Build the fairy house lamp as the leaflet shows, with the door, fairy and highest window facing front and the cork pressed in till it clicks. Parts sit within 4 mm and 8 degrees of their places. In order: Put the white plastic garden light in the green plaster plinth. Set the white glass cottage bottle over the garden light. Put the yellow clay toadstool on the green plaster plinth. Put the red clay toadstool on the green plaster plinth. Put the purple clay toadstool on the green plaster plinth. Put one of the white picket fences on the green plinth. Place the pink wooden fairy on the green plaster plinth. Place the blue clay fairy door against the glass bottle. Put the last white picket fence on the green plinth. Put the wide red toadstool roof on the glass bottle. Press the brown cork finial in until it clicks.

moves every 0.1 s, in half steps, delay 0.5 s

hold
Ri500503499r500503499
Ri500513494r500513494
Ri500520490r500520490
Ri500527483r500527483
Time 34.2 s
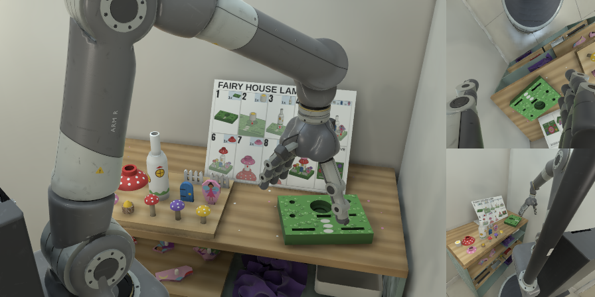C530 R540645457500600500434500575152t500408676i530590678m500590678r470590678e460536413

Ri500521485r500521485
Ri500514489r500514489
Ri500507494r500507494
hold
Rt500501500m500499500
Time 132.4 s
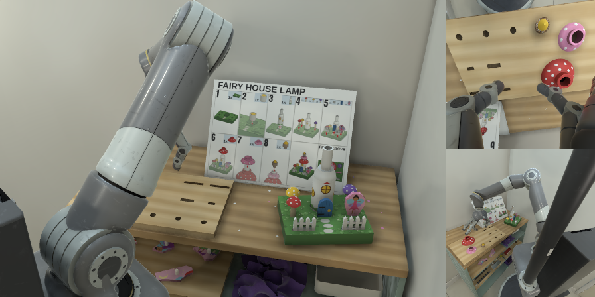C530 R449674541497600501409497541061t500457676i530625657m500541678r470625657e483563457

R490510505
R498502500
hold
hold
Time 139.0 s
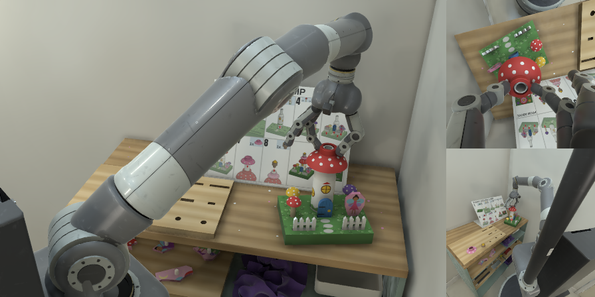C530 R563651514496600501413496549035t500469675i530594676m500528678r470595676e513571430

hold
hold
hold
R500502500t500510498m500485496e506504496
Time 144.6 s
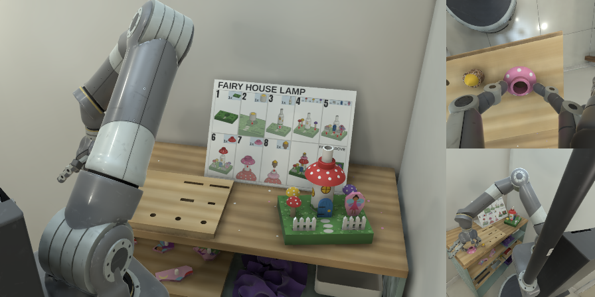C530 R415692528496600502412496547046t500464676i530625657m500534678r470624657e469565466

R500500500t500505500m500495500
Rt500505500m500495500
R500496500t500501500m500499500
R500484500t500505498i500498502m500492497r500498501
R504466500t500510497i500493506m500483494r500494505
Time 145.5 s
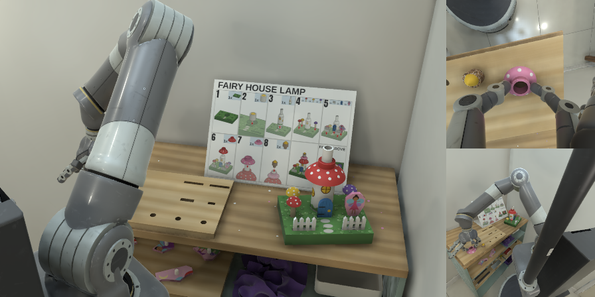C530 R415692528496600502412496547035t500470676i530625657m500528679r470624657e469564465

R605440489i500492505r500492505e536474435
R613452488i500492505r500492505e532478440
R615462488i500492505r500492505e530484446
R617466488498502498500i500492505r500492504e529490452
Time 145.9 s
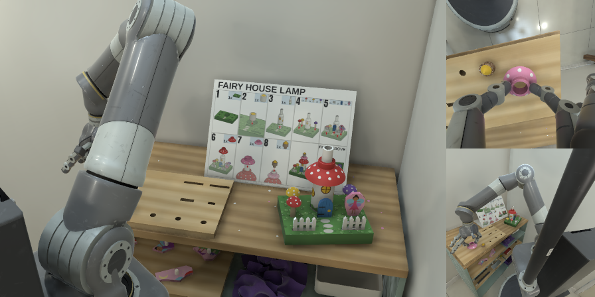C530 R422678528496600503412495547031t500471675i530616664m500526677r470615664e473556454

R620470490i500492504r500492504
R620470490r500493504
R619470488
R619472488i500497501
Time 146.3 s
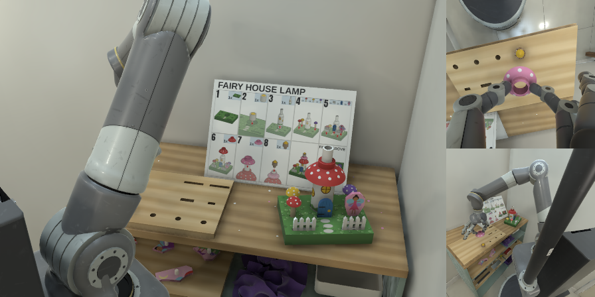C530 R446665525496600503412495547031t500471675i530606670m500526677r470606670e480550439

R617472488
R617472488500502500500
R617472488
R619470488
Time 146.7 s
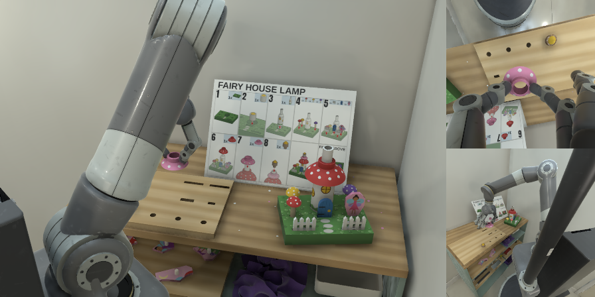C530 R472658523496600502412496547031t500471675i530597675m500526677r470597675e486549430

R619470488
R618472490
R618472490e538528501
R617474488
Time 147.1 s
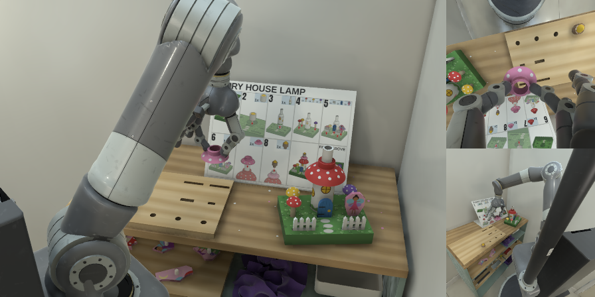C530 R499651520496600503412495548031t500471675i530595676m500526677r470595676e492551425

R619476488
R616478490500502498500
R604486491
R586494492
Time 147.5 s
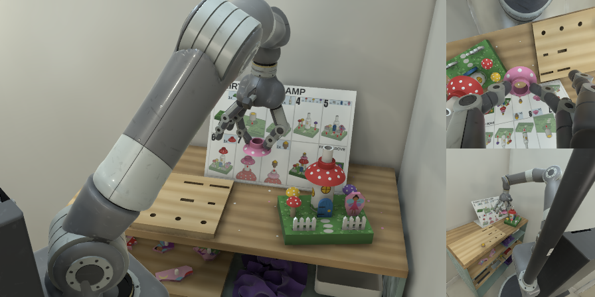C530 R525645517496600502412495548031t500471675i530595676m500526677r470595676e499556424

R558504494
R532510498
R512506499
hold
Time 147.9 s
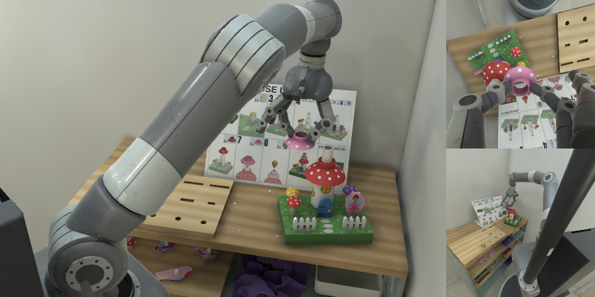C530 R552640515496600502413495549031t500471675i530595676m500526677r470595676e507564428

hold
R498500500
R498502500
R500508502498500500500
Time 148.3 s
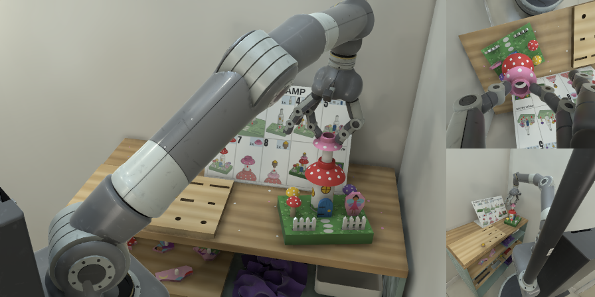C530 R563641513496600502413495549031t500471675i530595676m500526677r470595676e511568430

R502514502496500500500
R502524502496500502500
R500532500
R500532500
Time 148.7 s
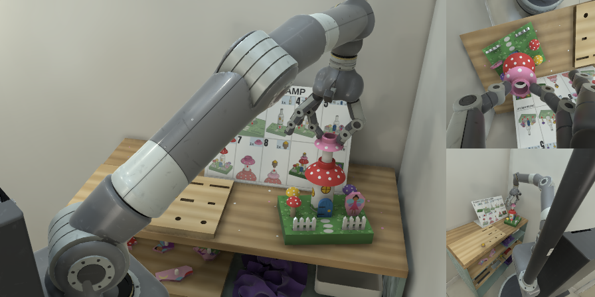C530 R563641513496600502413496549031t500471675i530595676m500526677r470595676e510568430

R500530500
R500526500
R500520498
R500510498e506506496
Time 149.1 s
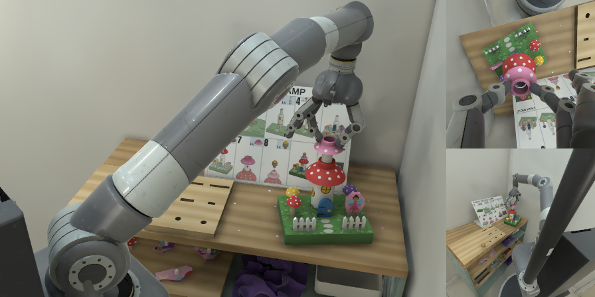C530 R563645514495600500413496549031t500471675i530595676m500526677r470595676e512570432

Re506506498
hold
hold
Rt500510497m500484495
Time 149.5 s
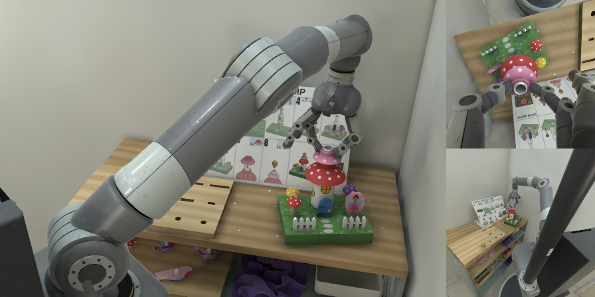C530 R563651514495600500413496549031t500471675i530595676m500526677r470595676e513572431

R498502500t500504499m500494499
Rt500499500m500501500
Rt500498500m500502500
Rt500497500m500503500
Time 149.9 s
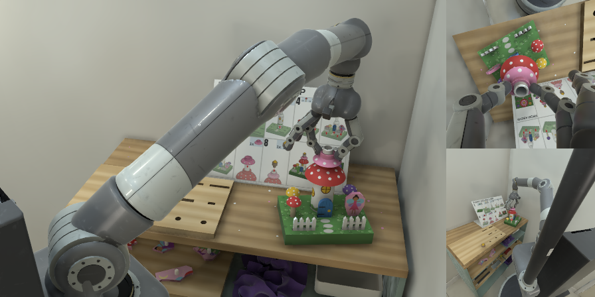C530 R563652514495600500413496549031t500471675i530595676m500526678r470595676e514572431

R500500500t500497500
R500486500m500502500
R500470500i500510495m500502500r500510495
R492450501t500499500i500519489r500517491
R480440501t500499500i500520488r500522486
R450446499i500518488m500501500r500518487
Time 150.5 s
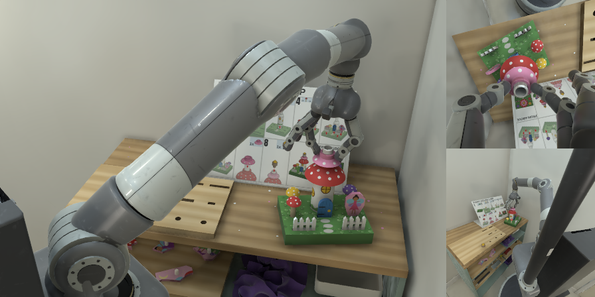C530 R563652514495600500413496549037t500469675i530595676m500529678r470595676e514572431

R416464500i500511492
R392490499t500499500i500507494r500507494
R382514500r500504496e462454468
R380530500i500503498e466462472
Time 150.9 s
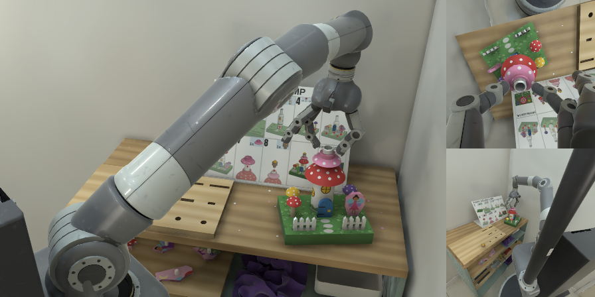C530 R562644514495600500413496549041t500467675i530608669m500531678r470608670e510569431

R380538502500498500500r500502499e465468482
R380542502
R382542500
R384544500502500502500
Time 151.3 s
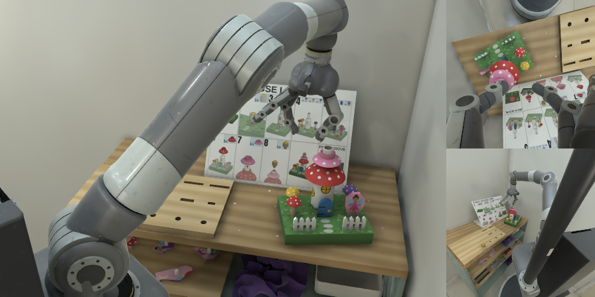C530 R542639514496600500413496549042t500466676i530622659m500532678r470622659e501557424

R382544500
R382544500502498502500
R382544502
R384544502
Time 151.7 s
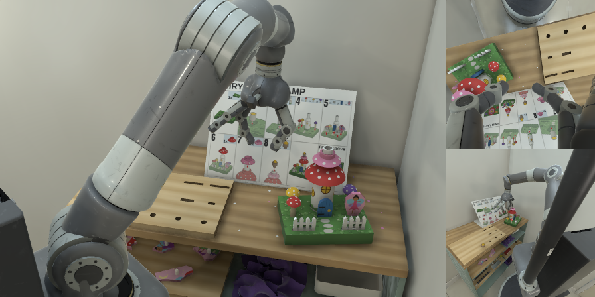C530 R515648514497600500412497548043t500466676i530625657m500532678r470625657e493551422

R384544500
R384544500e486504531
R384544502
R384548502502498502500
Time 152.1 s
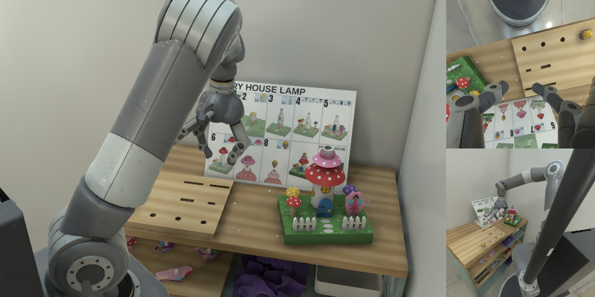C530 R489658514497600501412497548043t500466676i530625657m500532678r470625657e486548425

R386550502
R402548501
R420544499
R448536499
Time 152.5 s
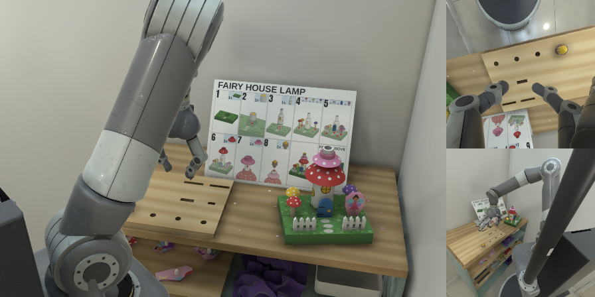C530 R462668515497600501412497548043t500466676i530625657m500532678r470625657e482548432

R474526500
R492512499
hold
hold
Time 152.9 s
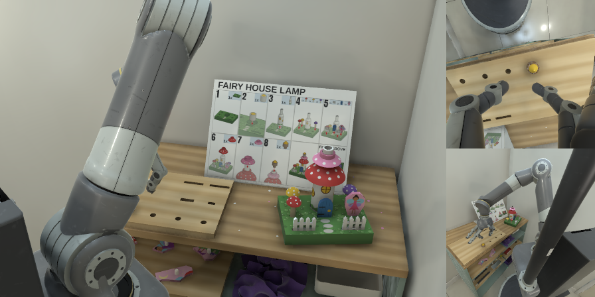C530 R439679515496600501412496547043t500466676i530625657m500532678r470625657e477551444

hold
hold
R500512500t500501500m500497499
R500524500t500504499i500496503m500492498r500497503
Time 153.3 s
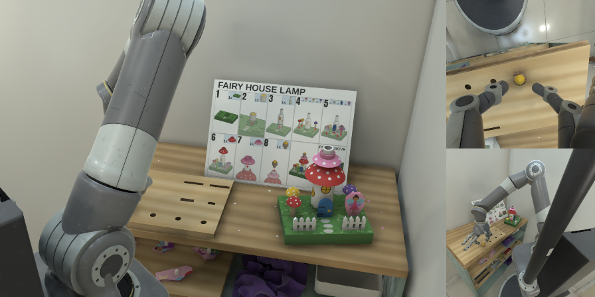C530 R433684515496600502412496547043t500466676i530625657m500532678r470625657e476553447

R500532502t500501500i500499500m500498500r500499500
R500536500502500500500i500501499m500502501r500501499
R500534498r500502498
R500526498
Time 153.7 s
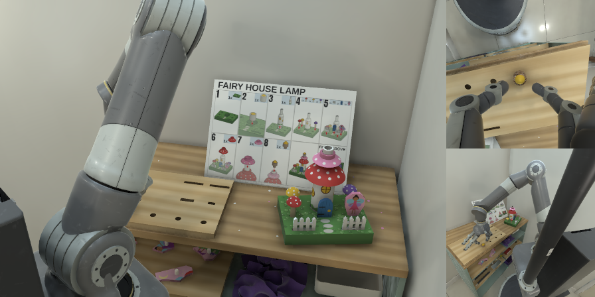C530 R433685515496600502412496547042t500466676i530625657m500531678r470625657e476553448

R500514500
hold
hold
hold
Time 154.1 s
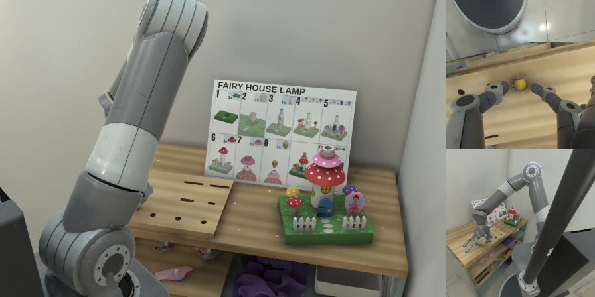C530 R433692515496600502412495547039t500467675i530624657m500530678r470624657e476556453

hold
Rt500504500m500495500
R500500500
R500502500m500495500
Rt500504500m500495500
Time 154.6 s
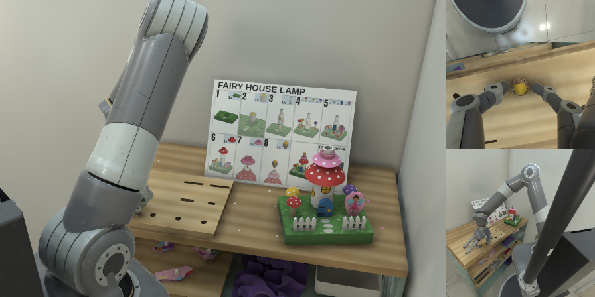C530 R433694515496600502412495547040t500467675i530624657m500531678r470624657e476557454

Rt500504500m500495500
R500496500m500499500
R500486500t500508498i500497502m500486495r500497502
R504474500t500518493i500493506m500471487r500493506
R518460499t500525489i500492506m500460479r500492506
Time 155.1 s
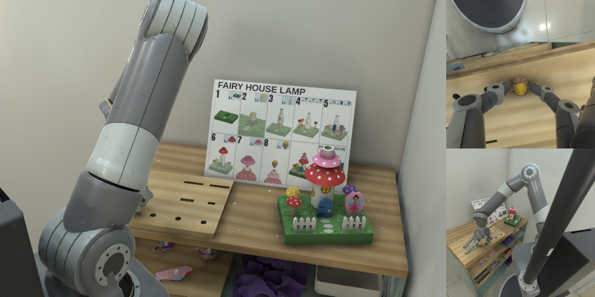C530 R433694515496600503412495547031t500471675i530624657m500525678r470624657e476557454

R536452500t500525489i500492506m500462480r500492506
R568448499t500525490i500492506m500461481r500492506e527482450
R594448500t500525490i500492505r500492505e534484442
R608450499i500492505r500492505
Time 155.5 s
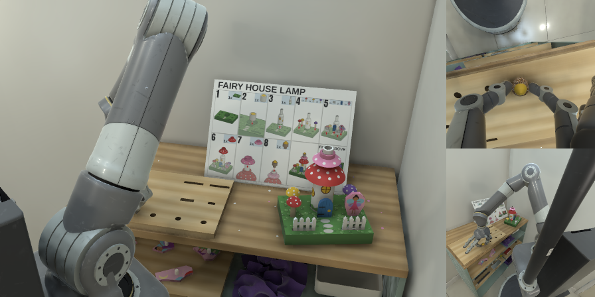C530 R434691515496600503412495547026t500473675i530621659m500523677r470621659e476556452

R610452499i500492505r500492505
R612452500i500492505r500492505
R614456500498502500500i500492504r500492504
R614456498i500492504r500492504
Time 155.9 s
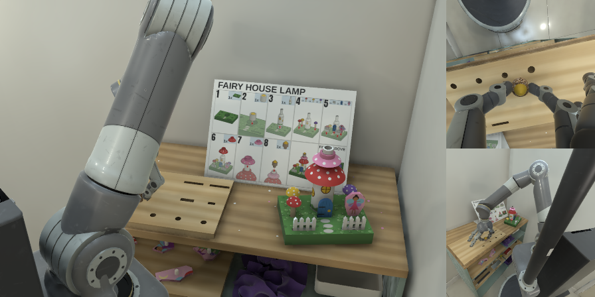C530 R448680515496600503412495547025t500474675i530611667m500522677r470611667e481551440

R614456498i500493504r500493504
R614456498
R614458500
R614458500
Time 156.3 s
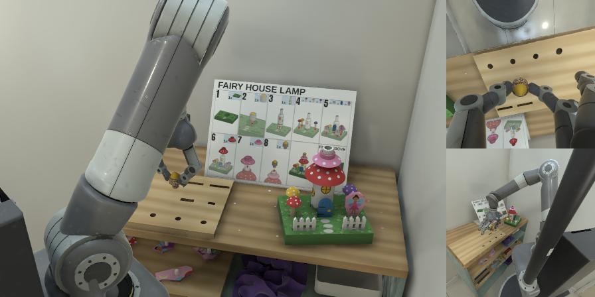C530 R473669515495600503412495547025t500474675i530602673m500522677r470602673e486549429

R614458498e531516490
R614456498500502498500e532520494
R612458500e530522502
R612458500
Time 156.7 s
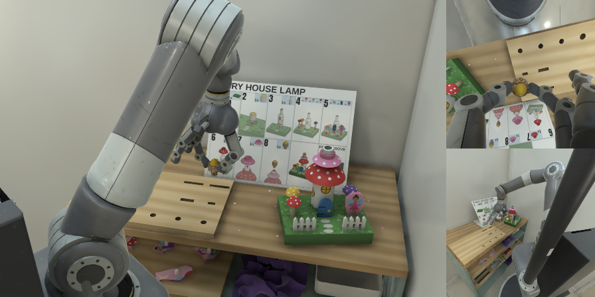C530 R498659514495600503412494547025t500474675i530595676m500522677r470595676e491550423

R612458500
R614460498
R612464500
R600474501
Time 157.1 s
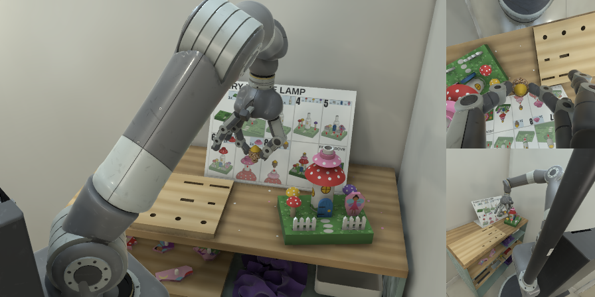C530 R524649514495600503412494548025t500474675i530595677m500522677r470595677e498554421

R582484501
R556496500
R532506500
R512508501
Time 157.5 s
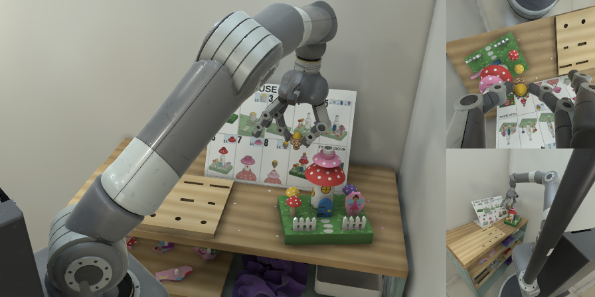C530 R549640514495600503413494548025t500474675i530595677m500522677r470595677e505561426

hold
R500500500500502498500
hold
hold
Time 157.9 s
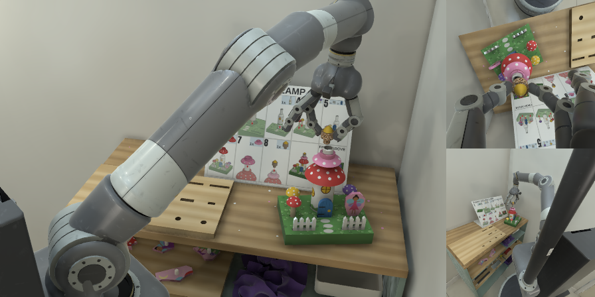C530 R563639513495600502413495548025t500474675i530595677m500522677r470595677e510568430

hold
R498502500502500500500
R498506500504500500500
R500510498
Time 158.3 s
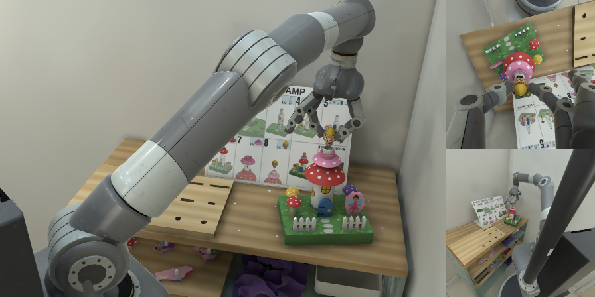C530 R563639514496600502413496549025t500474675i530595677m500522677r470595677e510568430

R500510500
R500510500
R500508500
R500508500
R500510500
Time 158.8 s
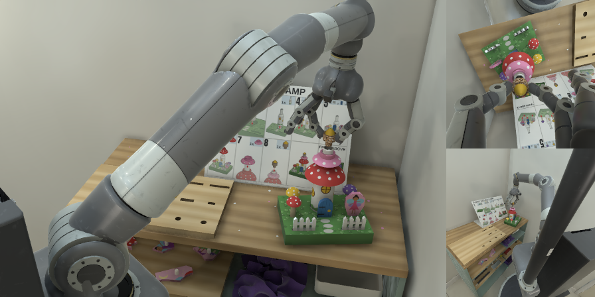C530 R563641513496600504413495549025t500474675i530595677m500522677r470595677e510567429

R500510500
R500510500
R500510500
R500508500
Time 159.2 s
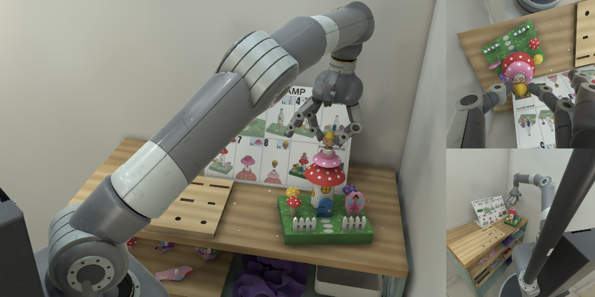C530 R563643514496600504413495549025t500474675i530595677m500522677r470595677e511568429

R500504500
hold
hold
R500508500
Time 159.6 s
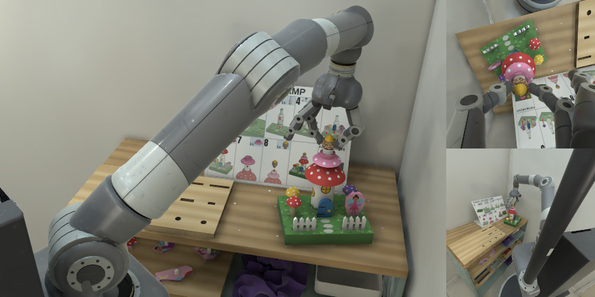C530 R563645514496600504413495549025t500474675i530595677m500522677r470595677e511568429

R500512500
R500516500
R500520500
R500526500e510510493
R500528500
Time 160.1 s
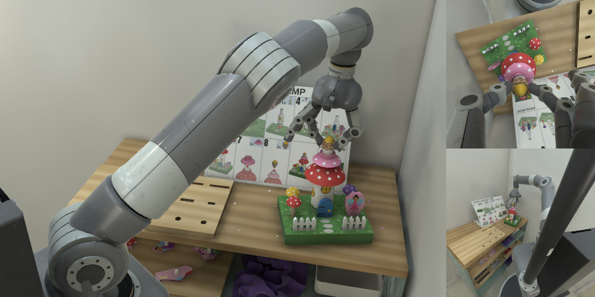C530 R563645514497600504413495549025t500474675i530595677m500522677r470595677e511568429

R500528500
hold
R500520500
R500512500
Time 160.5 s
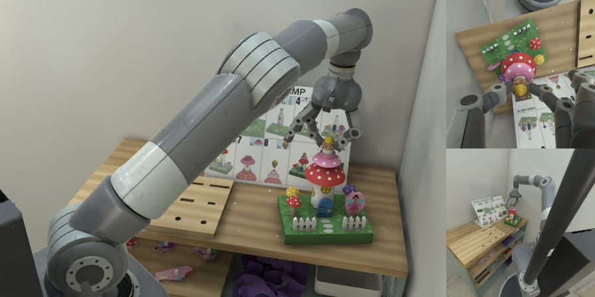C530 R563646514497600505413495549024t500475674i530595677m500522677r470595677e512569428

R500508500
R500502500
hold
hold
R500502500t500519493m500469487
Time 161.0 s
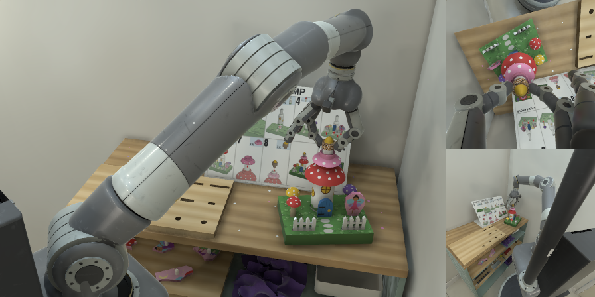C530 R563646513497600505413495549024t500475674i530595677m500523677r470595677e512569428

R500500500t500507498m500489497
Rt500499500m500501500
Rt500498500m500502500
Rt500497500m500502500
R500500500t500496500m500503500
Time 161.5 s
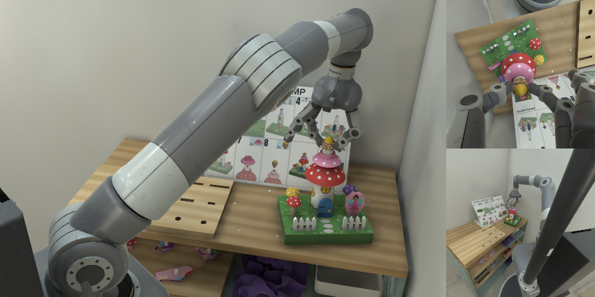C530 R563646514496600504413495549026t500474675i530595677m500523678r470595677e512569428

R500490500t500486500i500515492m500514500r500515492
R500476500t500487501i500519490m500515500r500519490
R498462498i500518489m500511500r500516490
R494452494i500513491r500513491
R481440481i500510492r500511491
R466432466i500509493r500510492
R457438459t500499500
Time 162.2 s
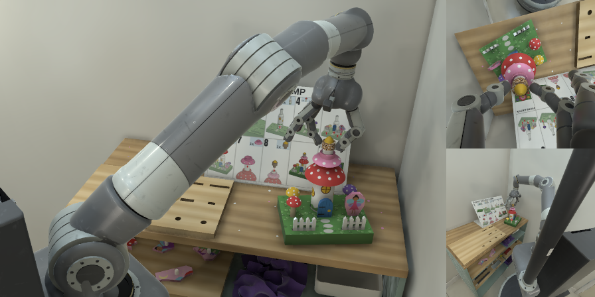C530 R563644514496600504413495549045t500465675i530602673m500533678r470602673e511568428

R462452464i500504496r500505496
R472470476
R483482485
R493492492r500502498e499496490
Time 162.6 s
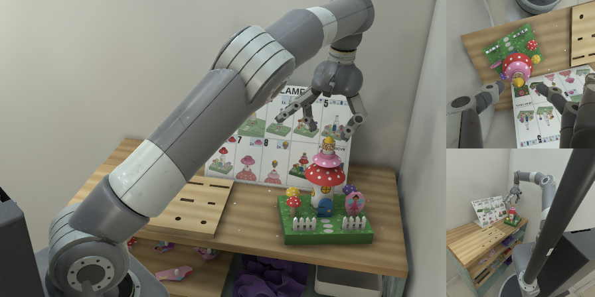C530 R560632511497600504413495549058t500458676i530620661m500540678r470620661e505561425

Re506502496
R500502500
hold
hold
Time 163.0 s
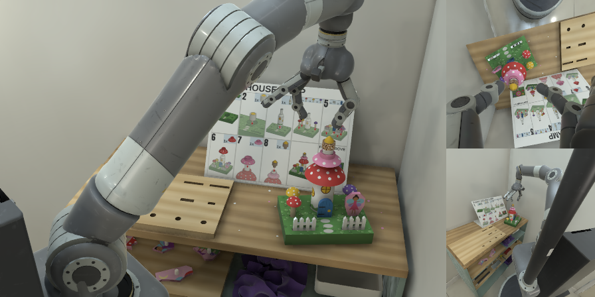C530 R552623504497600504413495549059t500458676i530624657m500540678r470623658e499554419

hold
hold
hold
hold
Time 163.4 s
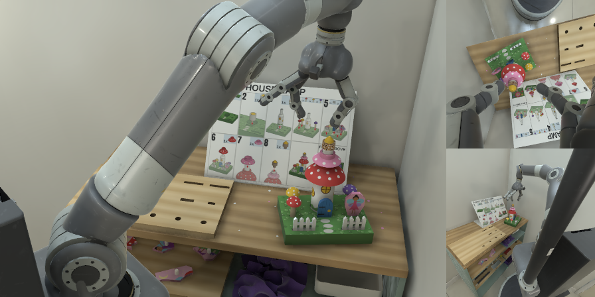C530 R552622503496600504413495549059t500458676i530624657m500540678r470623659e500554418

hold
hold
hold
hold
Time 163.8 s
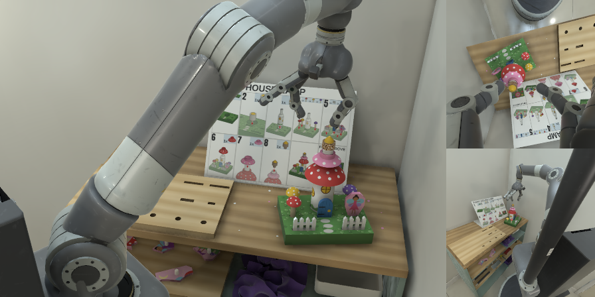C530 R552622503496600504413495549059t500458676i530624657m500540678r470623659e500554418

hold
hold
hold
hold
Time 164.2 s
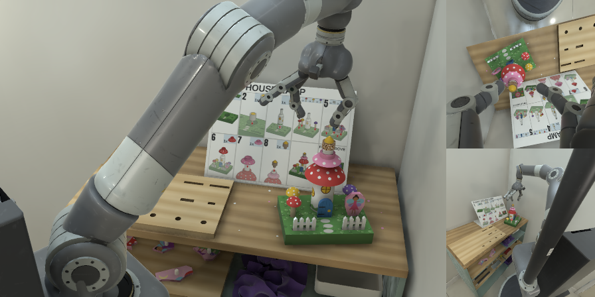C530 R552622503496600504413495549059t500458676i530624657m500540678r470623659e500554418

done
